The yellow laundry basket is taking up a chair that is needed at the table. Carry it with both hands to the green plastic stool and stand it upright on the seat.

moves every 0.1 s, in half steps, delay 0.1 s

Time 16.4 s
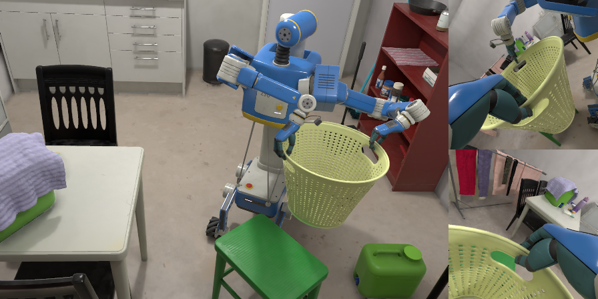C537 R568743567514596478406506466000t516542623i523555625m504553625e511678623 L664744591478597495592523532000t516462624i521450626m507451625e699741668

R408526424 L408526424
R408526424 L410524424
R410524424 L410524424
R410524424 L410524424e498480418
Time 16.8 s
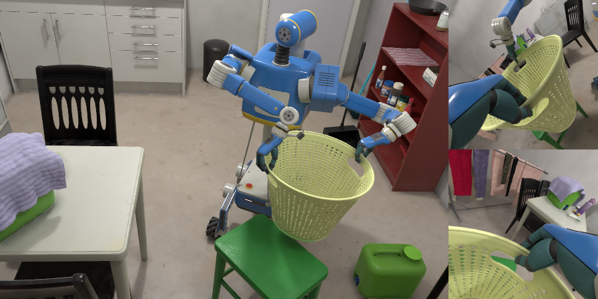C537 R550749551515596478406506466000t516542623i523554625m504553625e502684622 L646750576478597495592523532000t516462624i521449626m507451625e700739653

R408524424i497479489 L410524422e496476414
R408526424 L410526422e489474409
R411532426 L410530424e481482407
R417540430t503523489i500481491 L417538430e476490414
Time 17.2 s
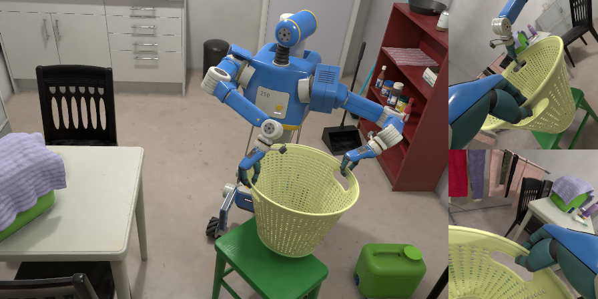C537 R533755536515596478406506466000t515542623i520555625m504553625e499692621 L629756560478597495592523532000t516462624i521449626m507451625e698734636

R432554444 L432554442e473508432
R452566462 L454566460e476524456
R474558482i502483492 L476560480e482530480
R489542495 L489544493e489526493
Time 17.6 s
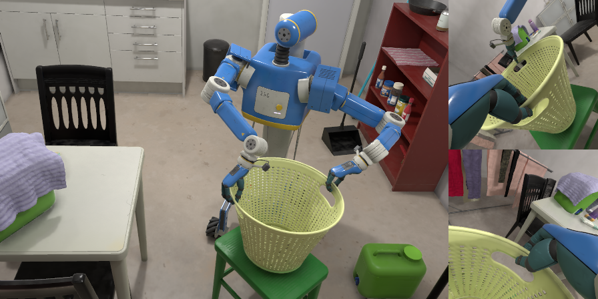C537 R520767525515596478406507466000t514542623i517554624m504553625e500702619 L616768550478597495592523532000t516462624i521449626m507451625e693737626

R496516502 L498520500e494514499
hold
Lt504471486i498519491m498510494
hold
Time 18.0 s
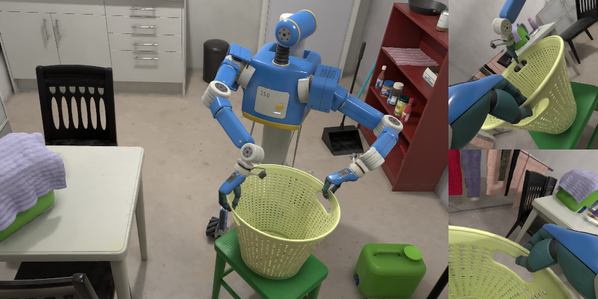C537 R519771525514596477406506466000t514542623i517555624m504553625e501703619 L616772549477597494592523532000t516462624i521449626m506450625e693739626

Lm499509495
R502500502 L502502502i497518492m502503499
R500506502 L502506502
R500510504 L500512504
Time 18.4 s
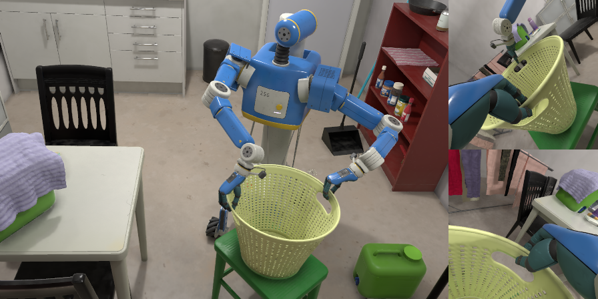C537 R519771525514596477406506466000t514542623i517555624m504553625e501704619 L616772549477597494592524532000t515461624i523449626m503450626e693739626

R500496502 L500496502500500500500i496517492m501507497
hold
Lm501508496
hold
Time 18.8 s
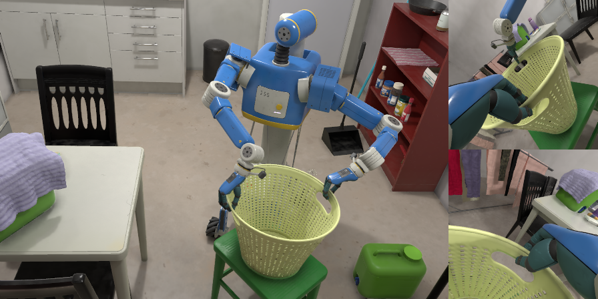C537 R520771525514596477406506466000t514542623i517555624m504553625e501704619 L616772549477597494591524533000t516461624i524449626m503450626e693739626

hold
Rt503523490i503482492m501493497
R500498504t502521491m500494497 L500498504t503474489i496515494m501507497
Rt501510497i502492498m500497499 Lt501488496i498507498m500503499
R502498504t501500500i500501500m500501500 Lt500501500i499500500m500499500
R500498502t501498500i499503500m500503500 Lt499502500i499497500m500497500
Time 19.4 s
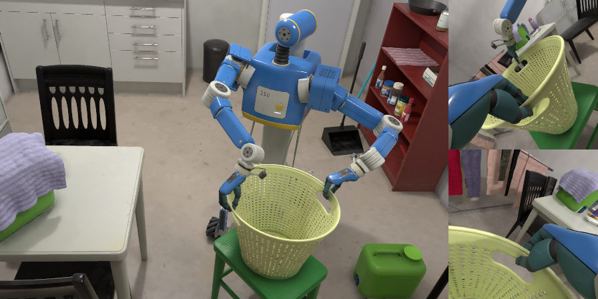C537 R520771525514596477406506466000t514541624i517555625m504553625e501704619 L616771549477597494591524533000t517463624i525449626m504450626e693739626

Rt500496499i499504499m500504499 Lt499504499i501492501m500495499
Rt500485500i500513500m500515500 Lt499512499i501485500m500484499
Rt501476500i501518501m500519501 Lt499522499i498476498m500480500
Rt501481501i503515501 Lt499515501i498482499m500485500
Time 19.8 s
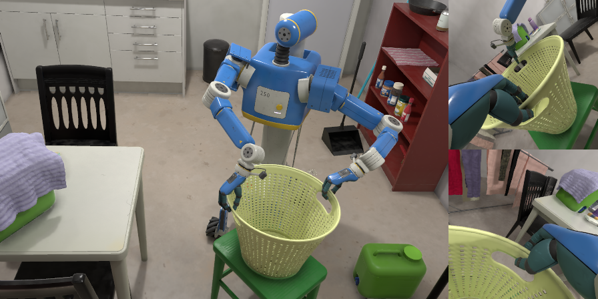C537 R520771525514596477406506466015t514533624i517563625m504563625e501704619 L616772549477597494592524533016t516470624i525439626m504440625e693739626

Rt501490500 Li497490499m500489500
Ri503502500
Lt500499500i498500500
hold
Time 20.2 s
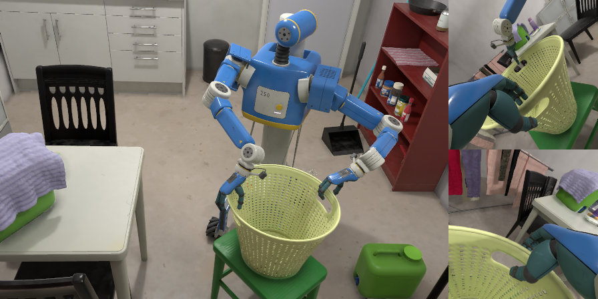C537 R520771525514596477406506466041t515519624i520575625m504575626e501704619 L616772549477597494592524532042t515482625i522425625m503426625e693739626

Ri501500500 Lm501500500
R496486502 L502486504
R492472501 L509474505
R488446499 L515448507
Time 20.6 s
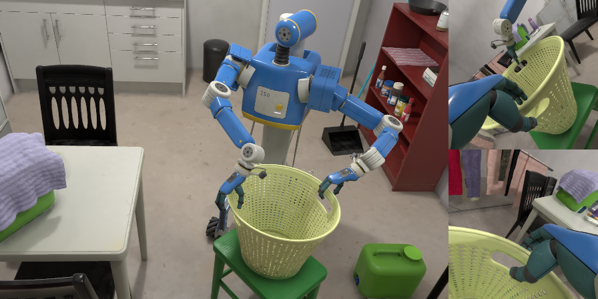C537 R519769525514596477406506466041t515519624i521575625m504575626e500703619 L617770549477597494592524533042t515481624i521425625m504425625e693738627

R484424500 L517426508
R484406502 L513406507
R490400503e501450506 L509398505
R496410502 L502408502
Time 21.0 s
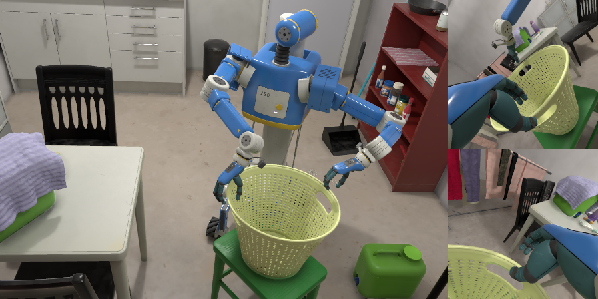C537 R517753524514596477406506466041t515519624i521575625m504575626e498695620 L619754550477597494592524532041t515481624i521425625m504425625e695732626

R498428502 L500428502
R498456502 L500456502
hold
hold
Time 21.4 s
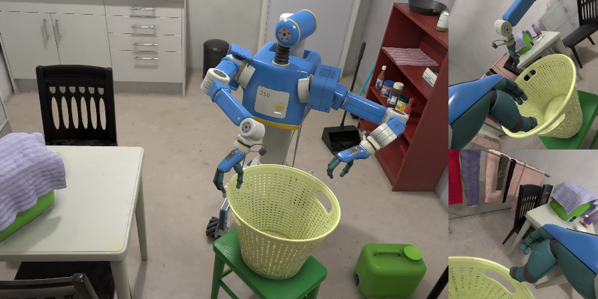C537 R517744524514596477406506466041t515519624i521575625m504575626e499690621 L620745550477597494592524532041t515481624i521425625m504425625e695727624

R500498502
hold
hold
hold
hold
